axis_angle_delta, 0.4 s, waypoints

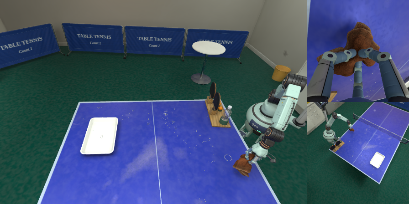R 538 147 150, 29 -6 -96, 75 -61 26, 7, tips 0 -13 144, 9 4 143, -10 7 144. Base. Camera 1454 220 1178, -48 -59 -65, -79 61 3

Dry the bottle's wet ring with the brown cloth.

position: -1.2 -9.1 -0.5; rotation: -0.75 0.12 -0.65 7.7; gripper: 1.4; thumb: 0.0 2.0 -1.3; index: -2.5 -1.3 -1.9; middle: 2.6 -1.6 -2.0
base: 0.0 0.0 0.0
